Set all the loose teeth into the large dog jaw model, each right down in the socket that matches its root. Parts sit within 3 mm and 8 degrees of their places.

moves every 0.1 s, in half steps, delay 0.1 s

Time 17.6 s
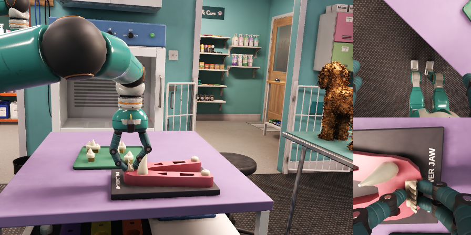C510 R476570444502600498402501479013t500484645i512514646m488514646e464500372 L370519522501600500578499437126t500575645i512426647m488426647e297474533

Rt500498500i500504500m500504500
hold
Rt500498500i500503500m500503500
R500500502t500495500i500505500m500506500
R493484519500498500500t500492500i500508500m500509500
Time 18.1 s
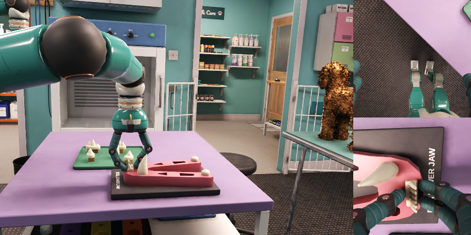C510 R476570444502600498402501479018t500482645i512517646m488517646e464500372 L370519522501600500578499437126t500575645i512426647m488426647e297474533

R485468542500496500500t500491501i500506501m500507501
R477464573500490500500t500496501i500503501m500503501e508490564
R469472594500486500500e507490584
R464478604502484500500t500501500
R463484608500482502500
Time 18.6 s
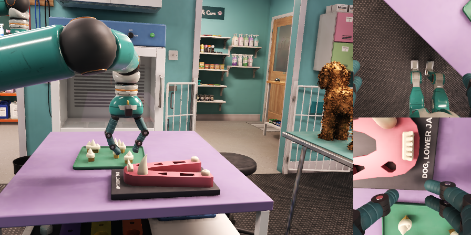C510 R470563461502600498404501471033t500474646i512524647m488524647e466498385 L370519522501600500578499437126t500575645i512426647m488426647e297474533

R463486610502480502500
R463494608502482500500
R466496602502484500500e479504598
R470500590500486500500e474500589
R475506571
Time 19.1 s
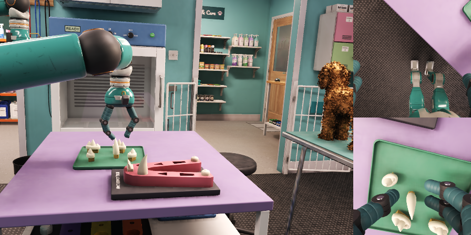C510 R461560489500600499410500456032t500475646i512524647m488524647e463500413 L370518522501600500578499437126t500575645i512426647m488426647e297474533

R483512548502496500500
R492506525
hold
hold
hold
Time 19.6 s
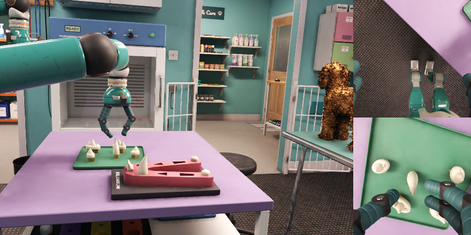C510 R458562498500600499412500453032t500475646i512524647m488524647e459501424 L370519522501600500578499437126t500575645i512426647m488426647e297475533

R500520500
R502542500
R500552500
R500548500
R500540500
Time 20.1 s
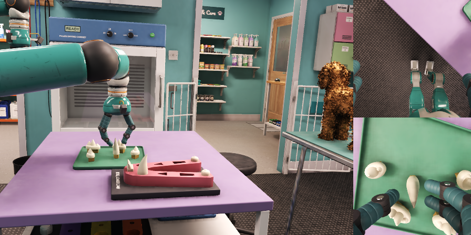C510 R458570498500600500412500453032t500475646i512524647m488524647e459505424 L370519522501600500578499437126t500575645i512426647m488426647e297475533

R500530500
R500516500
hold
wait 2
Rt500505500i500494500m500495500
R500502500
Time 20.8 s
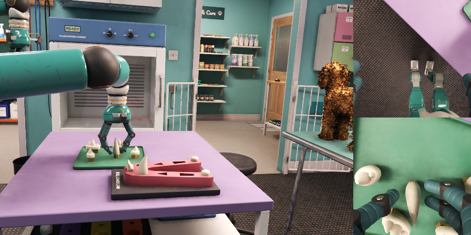C510 R458576498500600500412500453032t500475646i512524647m488524647e460508425 L370519522501600500578499437126t500575645i512426647m488426647e297475533

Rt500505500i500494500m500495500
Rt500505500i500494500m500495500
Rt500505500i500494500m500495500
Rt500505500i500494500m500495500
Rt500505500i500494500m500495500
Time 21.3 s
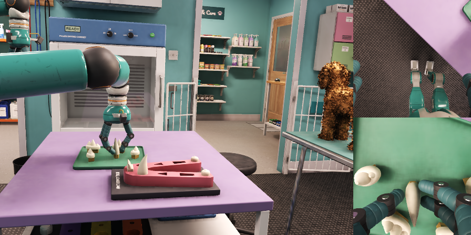C510 R458576498500600500412500453017t500482646i512515647m488517647e460508425 L370519522501600500578499437126t500575645i512426647m488426647e297475533

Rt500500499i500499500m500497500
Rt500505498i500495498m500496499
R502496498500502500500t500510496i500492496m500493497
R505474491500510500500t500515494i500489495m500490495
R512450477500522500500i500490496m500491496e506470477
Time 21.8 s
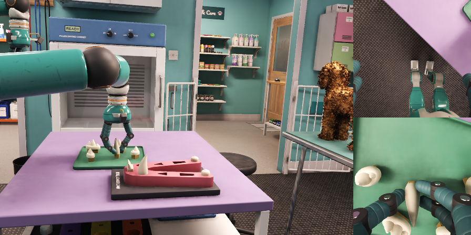C510 R458575498500600499411500455012t500484645i512512647m488514647e460508424 L370519522501600500578499437126t500575645i512426647m488426647e297475533

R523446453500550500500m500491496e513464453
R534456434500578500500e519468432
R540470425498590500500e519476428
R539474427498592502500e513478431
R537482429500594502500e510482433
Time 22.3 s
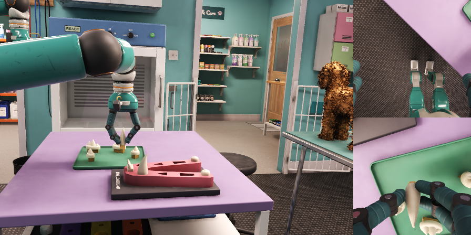C510 R466564483501600499401501513011t500485645i512512647m488514646e463500411 L370518522501600500578499437126t500575645i512426647m488426647e297474533

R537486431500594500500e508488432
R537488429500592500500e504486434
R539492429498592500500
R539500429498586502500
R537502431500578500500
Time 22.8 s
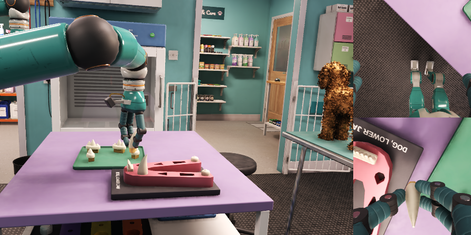C510 R476561464500600499445501584011t500485645i512512647m488514646e465497392 L370519522501600500578499437126t500575645i512426647m488426647e297474533

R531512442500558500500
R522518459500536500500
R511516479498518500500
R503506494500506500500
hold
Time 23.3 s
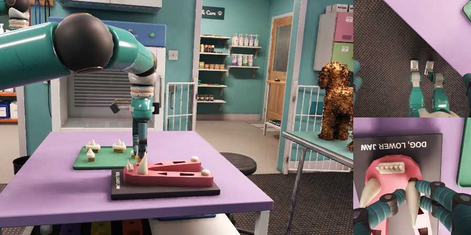C510 R482564452500600499481501598011t500485645i512512647m488514646e465497381 L370519522501600500578499437126t500575645i512426647m488426647e297474533

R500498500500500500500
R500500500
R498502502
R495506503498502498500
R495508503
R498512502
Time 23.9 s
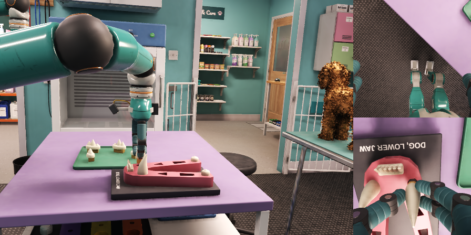C510 R481564453501600499482501598011t500485645i512512647m488514646e465497381 L370519522501600500578499437126t500575645i512426647m488426647e297474533

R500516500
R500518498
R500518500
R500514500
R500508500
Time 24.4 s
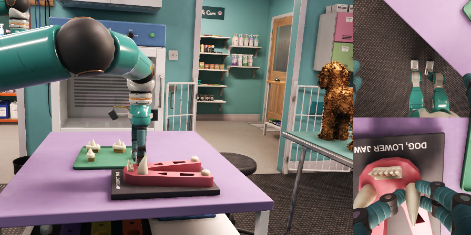C510 R481569453501600499482502598011t500485645i512512647m488514646e465499382 L370519522501600500578499437126t500575645i512426647m488426647e297474533

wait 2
Rt500510496i500493497m500493497
R500502500t500503499i500497499m500497499
Rt500499500i500501500m500501500
Rt500498500i500502500m500502500
Rt500497500i500503500m500503500
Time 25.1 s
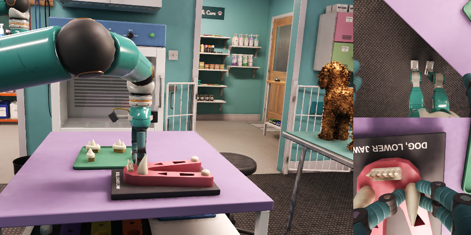C510 R481569453501600499482502598014t500483646i512513647m488515646e465499382 L370519522501600500578499437126t500575645i512426647m488426647e297474533

Rt500496500i500504500m500504500
Rt500494500i500508500m500506500
Rt500496500
hold
R500494500t500497500i500504500m500504500
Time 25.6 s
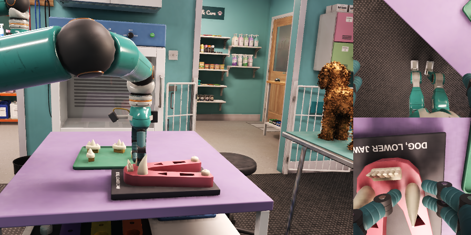C510 R481569453501600499482502598027t500477646i512521647m488521646e465499382 L370519522501600500578499437126t500575645i512426647m488426647e297474533

R495468503500502500500t500496500i500504500m500504500
R489444508500508500500e494478499
R461442532502530500500e495472521
R430458558500554500500
R412482574500570500500
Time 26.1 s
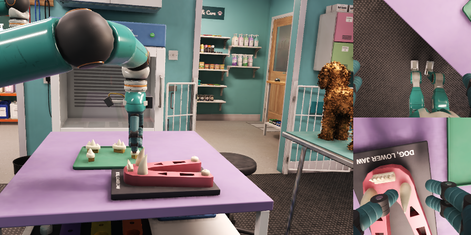C510 R475559457501600499498501600035t500473646i512525647m488525647e465495383 L370519522501600500578499437126t500575645i512426647m488426647e297474533

R407502577500580500500
R405518577500584502500
R408526573502582502500e489496583
R412532570502574500500e486498579
R422534563500564500500e482502578
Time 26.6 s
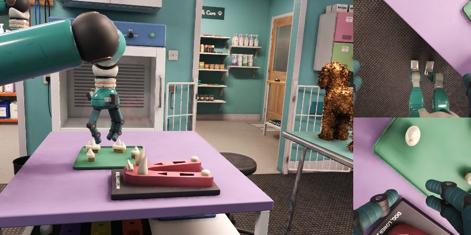C510 R451562478501600499565500576035t500473646i512525647m488525647e463494403 L370518522501600500578499437126t500575645i512426647m488426647e297474533

R442534548500546502500
R461528532502528500500
R479514517502512500500
hold
hold
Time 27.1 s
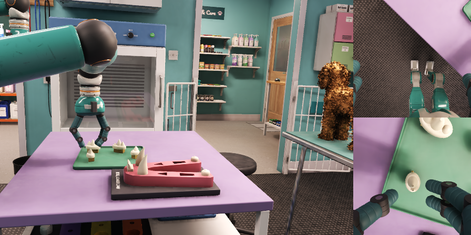C510 R439569487501600499584500554035t500473646i512525647m488525647e460495418 L370519522501600500578499437126t500575645i512426647m488426647e297474533

hold
hold
R500518500
R500536502
R498540502
R500530502
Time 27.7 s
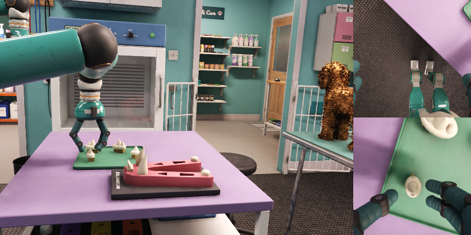C510 R439573487500600499584500554035t500473646i512525647m488525647e460497419 L370519522501600500578499437126t500575645i512426647m488426647e297474533

R500516500
hold
hold
R500502500t500504500i500495500m500496500
Rt500505500i500494500m500495500
R500502500t500505500m500495500
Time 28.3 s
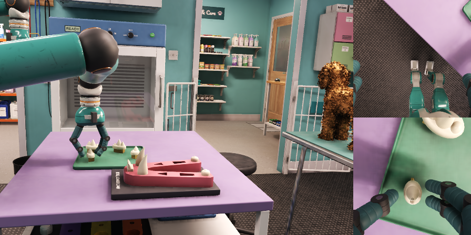C510 R439577488500600499584500554032t500475646i512523647m488524647e460499420 L370519522501600500578499437126t500575645i512426647m488426647e297474533

R500502500t500505500i500494500m500495500
Rt500505500i500494500m500495500
Rt500505500i500494500m500495500
Rt500505500i500494500m500495500
Rt500500499i500499500m500495500
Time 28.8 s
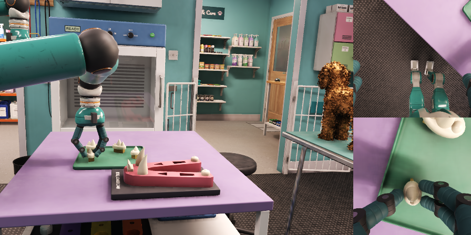C510 R439577488500600499584500554018t500481646i512516647m488517647e460499420 L370519522501600500578499437126t500575645i512426647m488426647e297474533

Rt500504498i500496498m500498499
R500494498t500509497i500493497m500495498
R511472494500494500500t500514495i500490496m500492497
R526448486500484500500t500514495i500490496m500491497e502472474
R553438470500466500500i500489496m500490496
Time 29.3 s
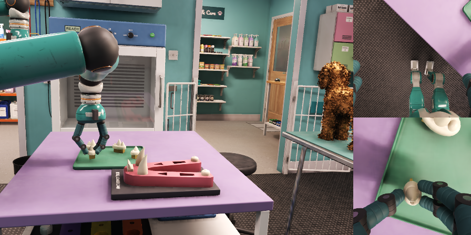C510 R440573487500600499582500557016t500483645i512515647m488516647e460498418 L370519522501600500578499437126t500575645i512426647m488426647e297474533

R580438456500446500500
R597448446500432500500
R602456445500426500500t500513495
R602464445500422500500e508496436
R604470443500420500500e505496444
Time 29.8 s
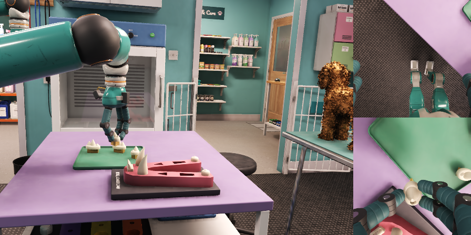C510 R463559474500600499540500592015t500483645i512515647m488515646e464495402 L370519522501600500578499437126t500575645i512426647m488426647e297474533

R604478441500420500500e503500452
R604490441498424498500
R597510446498434498500
R582530456500446500500
R551544473500466500500
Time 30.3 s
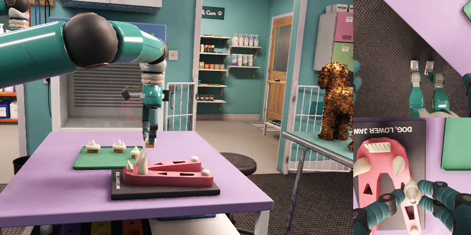C510 R490557459500600499475501597015t500483645i512515647m488515646e465496390 L370519522501600500578499437126t500575645i512426647m488426647e297474533

R520546489500486498500
R504530499
R500510500
hold
hold
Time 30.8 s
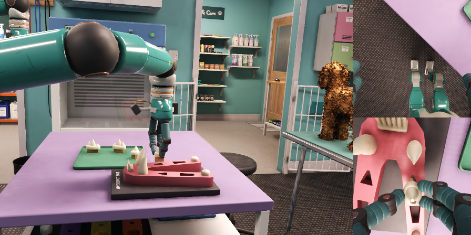C510 R495564456500600499465501594015t500483645i512515647m488515646e466500388 L370519522501600500578499437126t500575645i512426647m488426647e297474533

R500504502500506500500
R500508502502510500500
R500510502
R500510500
R500514502
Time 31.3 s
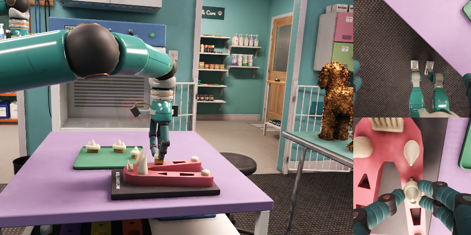C510 R495566456500600500469500595015t500483645i512515647m488515646e466500388 L370519522501600500578499437126t500575645i512426647m488426647e297474533

R500518500
R500518500
R500514500
hold
hold
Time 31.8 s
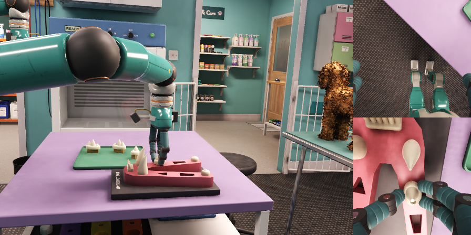C510 R495570457500600500469500595015t500483645i512515647m488515646e466502388 L370519522501600500578499437126t500575645i512426647m488426647e297474533

R500500500
hold
Rt500510496i500492497m500493497
Rt500503499i500497499m500498499
R500502500t500499500i500501500m500501500
Rt500498500i500502500m500502500
Rt500497500i500504500m500503500
Rt500496500i500505500m500504500
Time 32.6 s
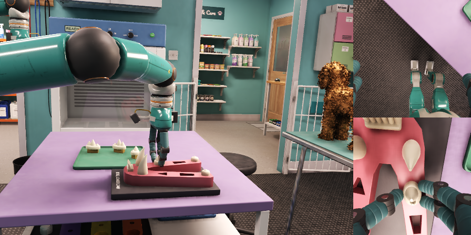C510 R495570457500600500469500595019t500481646i512516647m488517646e467502388 L370519522501600500578499437126t500575645i512426647m488426647e297474533

Rt500494500i500510500m500506500
Rt500496500i500510500
Ri500509500m500504500
R500496500t500497500i500504500m500504500
R497470504500502502500t500497500m500504500
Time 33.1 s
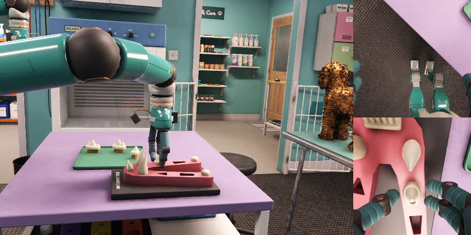C510 R495570457500600500469500595033t500475646i512527646m488523646e467502388 L370519522501600500578499437126t500575645i512426647m488426647e297474533

R492442513500504500500e495474509
R471438544500512500500
R448454575500520500500
R437476596498526500500
R436494599498528500500
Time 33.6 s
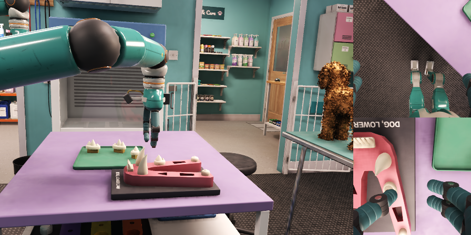C510 R487558468500600500480500598038t500472646i512527646m488527647e465497395 L370519522501600500578499437126t500575645i512426647m488426647e297474533

R434504603500530500500e482498590
R434510601500532500500e476502589
R432518601500532500500e469506594
R432524599500532502500e463510596
R439522592500528500500
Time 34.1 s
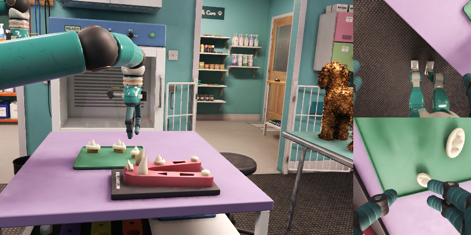C510 R469561496500600499509501600038t500472646i512527646m488527647e460498420 L370519522501600500578499437126t500575645i512426647m488426647e297474533

R445526583500524500500
R457528566502516500500
R471526546502510500500
R486514524
hold
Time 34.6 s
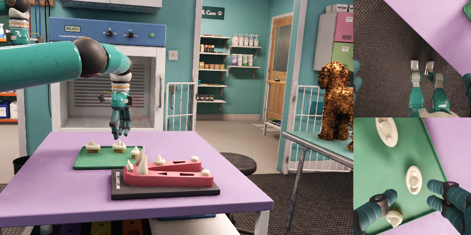C510 R457567513500600499525501597038t500472646i512527646m488527647e450503439 L370519522501600500578499437126t500575645i512426647m488426647e297474533

R500500500
hold
R500504498
R500522498
R500540498
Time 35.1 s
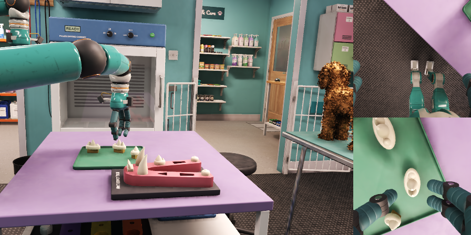C510 R457568514500600500525500597038t500472646i512527646m488527647e449504440 L370519522501600500578499437126t500575645i512426647m488426647e297474533

R500544498
R500534500
R500518500
R500506500
hold
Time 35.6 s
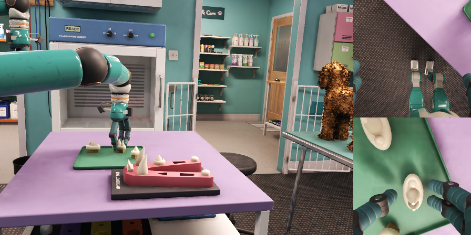C510 R457576513500600499525501597038t500472646i512527646m488527647e450508440 L370519522501600500578499437126t500575645i512426647m488426647e297474533

hold
R500502500t500506500i500495500m500495500
R498502502
R498502502m500495500
R500502500t500506500i500495500m500495500
R500502500t500505500i500495500m500495500
Rt500506500i500495500m500495500
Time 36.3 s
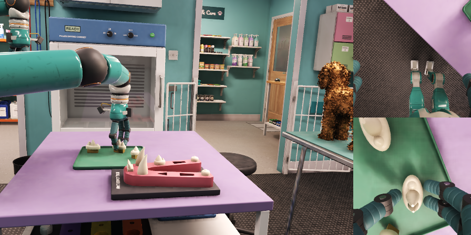C510 R457577513500600499525501597026t500478646i512522646m488521646e450509440 L370519522501600500578499437126t500575645i512426647m488426647e297474533

Rt500500499i500495500m500501500
Rt500504498i500498499m500498499
R500500500t500509497i500495498m500494498
R500494498t500514495i500492497m500490497
R505470495500508500500t500514495i500491497m500489497e501476496
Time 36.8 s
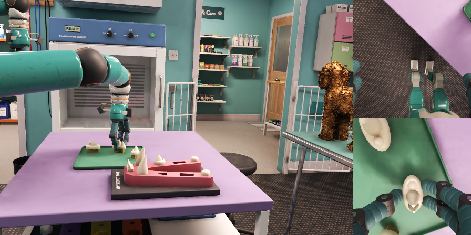C510 R457577513500600499525501597022t500481645i512519647m488520647e450509440 L370519522501600500578499437126t500575645i512426647m488426647e297474533

R514444488500522500500
R533436467500550500500i500490496
R553442447498576500500m500489496
R564454437498590500500i500490497
R565468435500594500500e527470441
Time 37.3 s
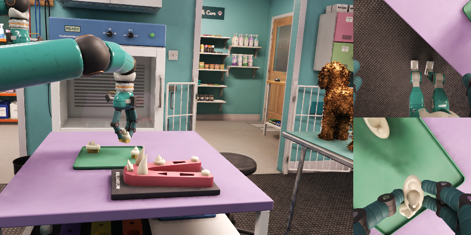C510 R463565507500600499556500583020t500482645i512519646m488520647e453501434 L370519522501600500578499437126t500575645i512426647m488426647e297474533

R562482437500592500500
R562486441500592500500
R560494440498592500500
R562492441500594500500e515490454
R560496440500594500500e511488453
